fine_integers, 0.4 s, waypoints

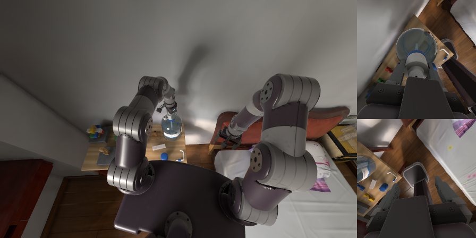R 356 -190 1087, -1 0 -100, -32 -95 1, 94. L 524 184 1027, 0 0 -100, -72 -70 0, 55. Base. Camera 12 16 1795, 53 12 -84, 21 -98 0
35646,-18963,108740,30943,-5152,-71,9400,52365,18447,102705,28914,-12210,-17,5494,0,0,0

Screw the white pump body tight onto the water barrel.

35640,-18999,108730,30947,-5152,-69,9400,52414,18375,102573,19981,-24290,47,4501,1,1,2
